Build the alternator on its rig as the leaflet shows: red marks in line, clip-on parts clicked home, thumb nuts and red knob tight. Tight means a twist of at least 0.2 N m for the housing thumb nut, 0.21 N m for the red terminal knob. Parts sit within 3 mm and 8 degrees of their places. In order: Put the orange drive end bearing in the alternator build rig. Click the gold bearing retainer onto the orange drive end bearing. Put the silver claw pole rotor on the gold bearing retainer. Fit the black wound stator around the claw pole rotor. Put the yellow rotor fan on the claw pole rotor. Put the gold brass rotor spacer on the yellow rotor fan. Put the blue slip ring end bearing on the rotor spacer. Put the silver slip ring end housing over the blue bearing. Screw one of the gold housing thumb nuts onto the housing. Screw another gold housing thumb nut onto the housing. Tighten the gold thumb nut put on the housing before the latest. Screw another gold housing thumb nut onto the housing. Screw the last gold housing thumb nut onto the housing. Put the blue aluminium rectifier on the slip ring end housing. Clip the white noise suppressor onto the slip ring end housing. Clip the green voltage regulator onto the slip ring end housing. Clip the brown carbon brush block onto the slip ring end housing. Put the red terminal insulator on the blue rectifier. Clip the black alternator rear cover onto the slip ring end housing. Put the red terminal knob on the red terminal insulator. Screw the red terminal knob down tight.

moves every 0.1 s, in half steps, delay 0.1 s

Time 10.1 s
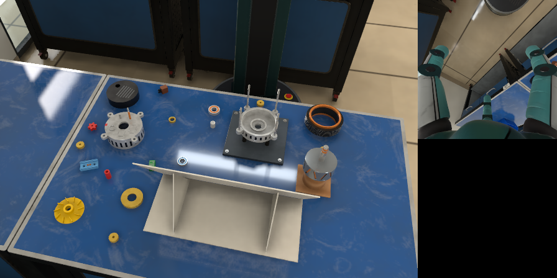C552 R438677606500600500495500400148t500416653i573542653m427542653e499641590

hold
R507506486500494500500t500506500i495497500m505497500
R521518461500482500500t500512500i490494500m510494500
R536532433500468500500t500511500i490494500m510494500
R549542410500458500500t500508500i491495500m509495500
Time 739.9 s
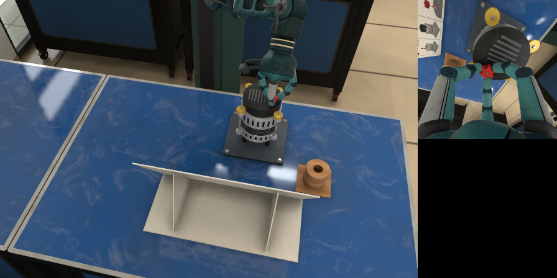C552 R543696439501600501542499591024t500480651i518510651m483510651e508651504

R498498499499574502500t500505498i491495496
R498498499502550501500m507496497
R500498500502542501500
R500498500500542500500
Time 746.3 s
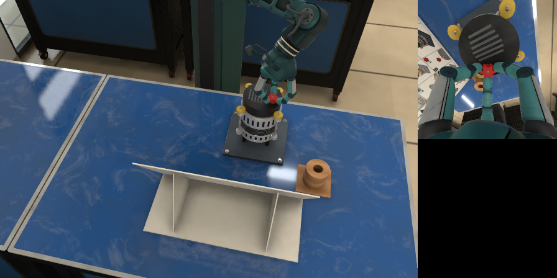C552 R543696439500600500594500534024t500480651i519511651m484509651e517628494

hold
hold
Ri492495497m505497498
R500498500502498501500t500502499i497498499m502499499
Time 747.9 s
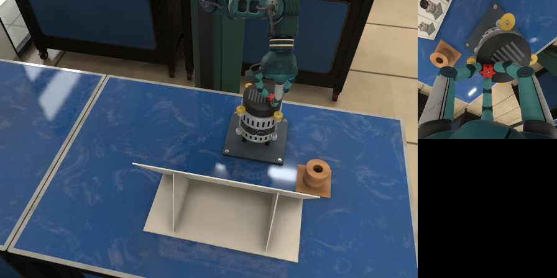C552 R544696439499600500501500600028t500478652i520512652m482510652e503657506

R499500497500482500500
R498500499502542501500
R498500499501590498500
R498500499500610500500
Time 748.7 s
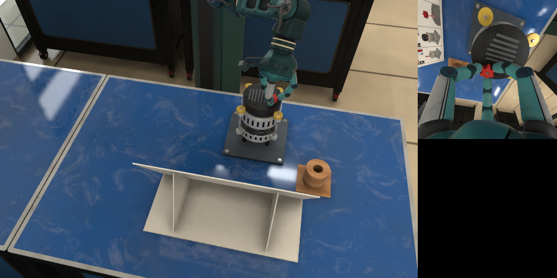C552 R543696439501600500553499585024t500480651i518510651m483510651e509649503

R498498499499558502500
R500498500500544500500
R500500500500542500500
R499500497501542498500
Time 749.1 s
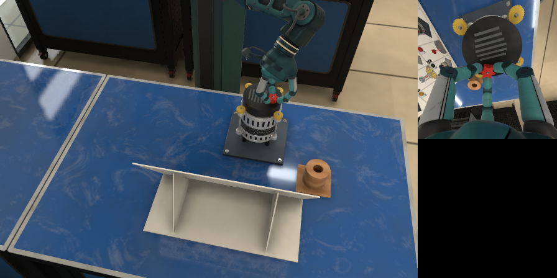C552 R543696439500600499587500550024t500480651i518511651m484510651e515637498

R497498501503534499500t500503499i495497498m505497498
Rt500501500i499499500m499500500
R501500503500496500500t500499500i499500499m499501500
R502500501500474500500
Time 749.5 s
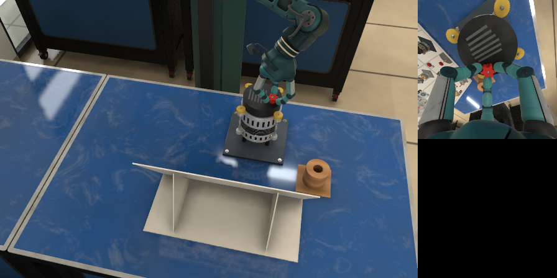C552 R543696439500600500596500529025t500479651i520511652m483510651e518623493

R499500502500460500500
R499500502500454500500i499499500
R499500502500454500500
R500500500500442500500i498499500
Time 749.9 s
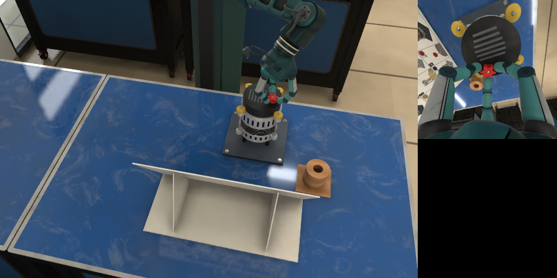C552 R543696439500600500586500551027t500478651i520512651m482510651e515637497

R500502500498416499500
R499502502498394499500
R497500501500388500500i498499499
R498500499500386500500
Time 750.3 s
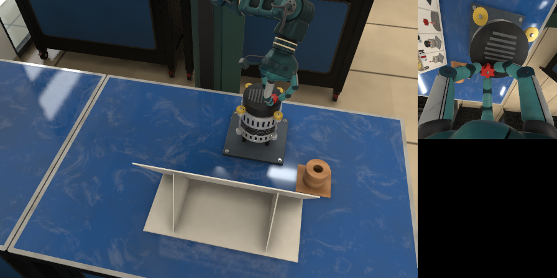C552 R544696439500600500543500590027t500478651i520511652m482510651e508650504

R498500499500386500500t500503499i494497498m505497498
R498500499498408499500t500506498i490494496m509495496
R498500499498452499500
R498500499501506498500m509495496
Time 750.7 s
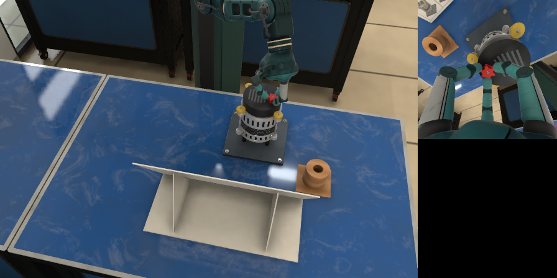C552 R543696439499600500474500597025t500479651i519511651m482510651e500658506

R498500499503562499500
R499500497502600501500
R501500498500612500500i493496497
R501500498497614501500
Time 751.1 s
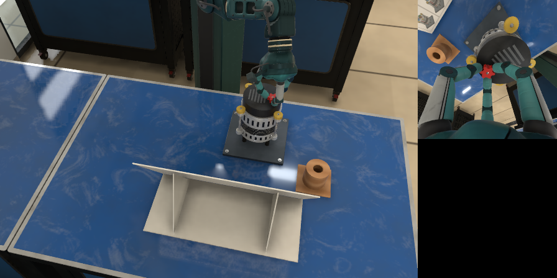C552 R543696439500600501502499600024t500480651i517510651m482510651e503656506

R501500498499616502500
R501498498499604502500
R498498499501576503500i491495496
R498498499502552501500
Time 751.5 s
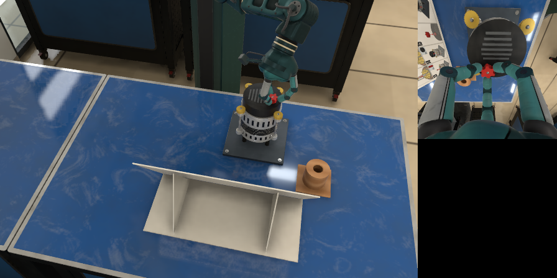C552 R543696439501600500567500574024t500480651i518511652m483510651e512643501

R498498499500542500500
R498498499500542500500
R500500500500540500500
R497500501502528501500t500505498m507496497
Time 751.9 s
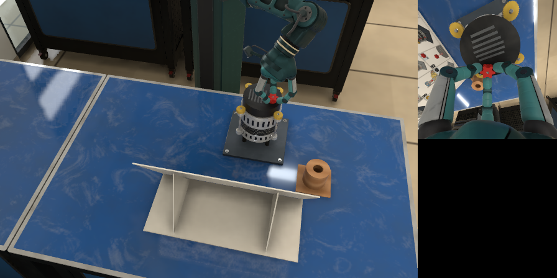C552 R543696439500600499591500540024t500479651i519511652m484510651e516632496

R499498502
R499498502
hold
hold
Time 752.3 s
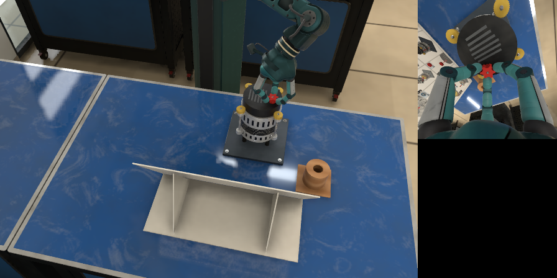C552 R543696439499600500596501529024t500479651i519511652m484509651e518622492

Ri492495496m506496497
R500498500500498500500t500502499i497498499m503498499
R500498500500482500500t500499500i501500500m499500500
R500500500500464500500
R499500502501454498500
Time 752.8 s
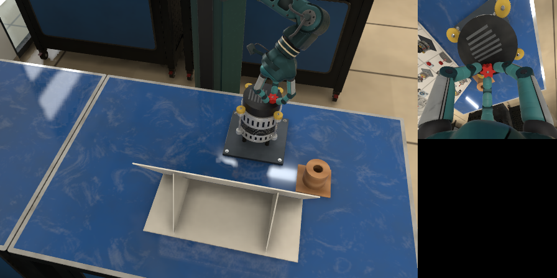C552 R543696439499600500594501534026t500478651i520511652m483510651e517626494

R497500501500452500500
R497500501498448499500
R500502500500424500500t500501500
R500502500500400500500
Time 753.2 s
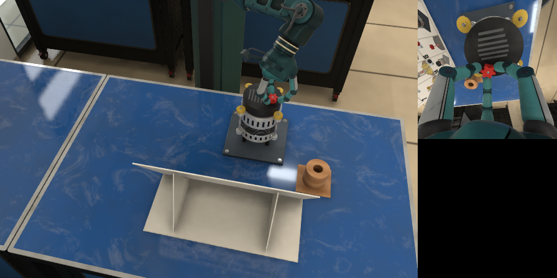C552 R543695439500600500580500560027t500478651i520512652m482510652e513642500

R499500502500388500500
R497500501500386500500t500501501i501500500m498501501
R497500501500386500500t500502501
R498500499498396499500t500500499i498499500m502499500
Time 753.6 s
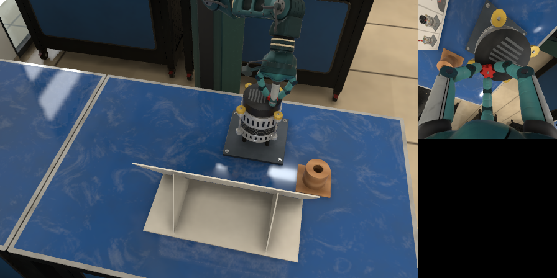C552 R543696439500600500520500598027t500479651i520512652m482510651e505655506

R500500500499436497500t500503498i493496497m507496497
R500500500501488498500t500506497i489494495m511494495
R499500502502548501500
R499500502500592500500t500504499i492496497m509495496
